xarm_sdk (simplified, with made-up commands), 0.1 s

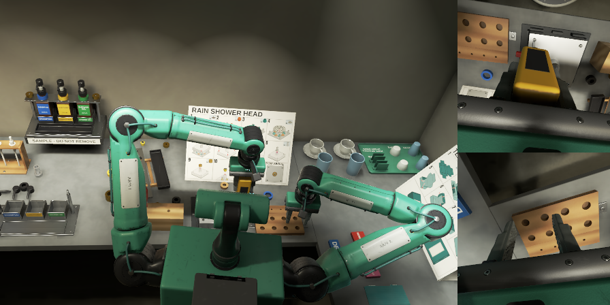R 342 -252 115, 1 0 -100, 0 100 0, 50. L 369 -51 228, -1 0 -100, -8 100 0, 42. Base. Camera -611 53 1306, 73 -3 -69, 5 -99 9
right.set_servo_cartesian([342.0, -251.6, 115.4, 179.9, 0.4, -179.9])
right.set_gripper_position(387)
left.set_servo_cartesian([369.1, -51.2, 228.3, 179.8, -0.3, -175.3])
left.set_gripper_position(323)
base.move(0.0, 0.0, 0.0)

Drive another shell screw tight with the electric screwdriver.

right.set_servo_cartesian([341.6, -251.7, 115.2, 180.0, 0.4, -179.9])
left.set_servo_cartesian([384.6, -48.9, 246.6, 179.8, -0.3, -176.8])
left.set_gripper_position(246)
